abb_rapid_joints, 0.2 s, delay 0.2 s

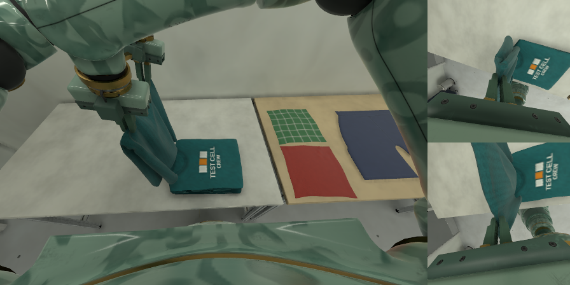R joints 123 -12 -102 85 137 -73 111, 336 187 420, 9 24 -97, 2 -97 -24, 6. L joints 102 21 -89 68 154 -149 -73, 515 190 420, -14 25 -96, -3 -97 -24, 7. Torso joints 497. Base. Head -3 54. Camera 97 -3 675, 58 -3 -81, -5 -100 0
T_ROB_R: MoveAbsJ [122.7,-12.4,-102.3,84.9,137.1,-72.6,111.4], vmax, fine, tool0;
T_ROB_R: g_MoveTo 5.9;
T_ROB_L: MoveAbsJ [101.5,21.2,-89.4,67.6,154.1,-149.3,-73.5], vmax, fine, tool0;
T_ROB_L: g_MoveTo 6.9;
Set_torso [497.4];
Set_base [0.0,0.0,0.0];
Set_head [-2.9,54.5];

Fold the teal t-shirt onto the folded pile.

T_ROB_R: MoveAbsJ [121.3,-13.3,-103.9,86.3,134.1,-69.7,112.4], vmax, fine, tool0;
T_ROB_R: g_MoveTo 4.3;
T_ROB_L: MoveAbsJ [100.6,22.7,-91.5,70.5,149.9,-143.4,-76.8], vmax, fine, tool0;
T_ROB_L: g_MoveTo 4.7;
Set_base [0.0,-0.1,0.0];
